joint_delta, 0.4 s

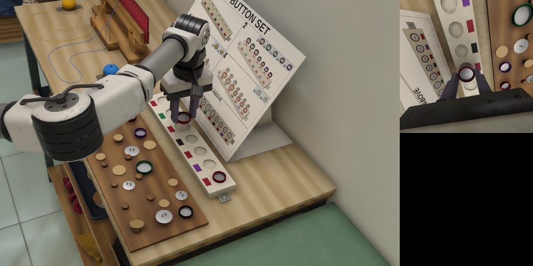R joints 25 104 -91 89 -76 88 -53, 761 193 58, 0 1 -100, -90 -44 -1, 37. Torso joints 551. Camera 716 -663 774, 8 74 -67, 100 -2 10

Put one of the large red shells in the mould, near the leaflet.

R500490491504490489502491
